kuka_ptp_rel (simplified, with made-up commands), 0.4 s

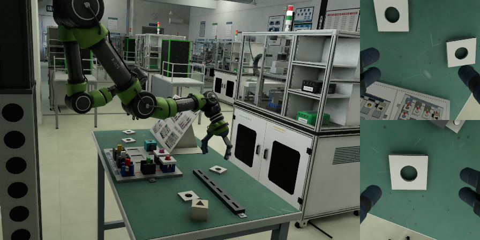R joints -16 30 64 -37 -82 -107, 662 -115 75, -2 1 -100, -58 82 2, 84, tips 0 -51 145, 12 50 147, -12 50 147. L joints 20 -1 116 -40 -103 -113, 406 412 129, 0 0 -100, -17 98 0, 85, tips 0 51 146, 12 -51 146, -12 -51 147. Torso joints 686. Base. Camera 16 -1213 530, 38 89 -24, 93 -37 7

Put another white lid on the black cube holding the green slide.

R: PTP_REL {A1 0.58, A2 2.74, A3 -8.79, A4 -0.86, A5 3.38, A6 5.77}
R: GRIP(84.7)
L: PTP_REL {A1 0.01, A2 -0.04, A3 0.05, A4 0.00, A5 0.00, A6 -0.01}
L: GRIP(84.6)
